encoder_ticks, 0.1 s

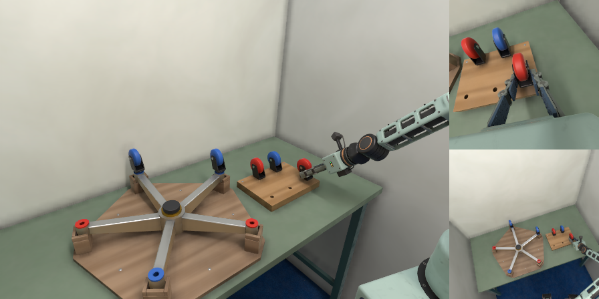R joints 58 64 44 105 -21 -7 139, 656 -131 64, 70 23 -68, 31 -95 0, 33. Torso joints 356. Base. Camera -143 488 647, 84 -29 -46, -32 -95 1
2711,2780,2545,3241,1805,1966,3628,33,356,0,0,2048

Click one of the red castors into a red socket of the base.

2721,2746,2561,3254,1820,1984,3632,0,356,0,0,2048
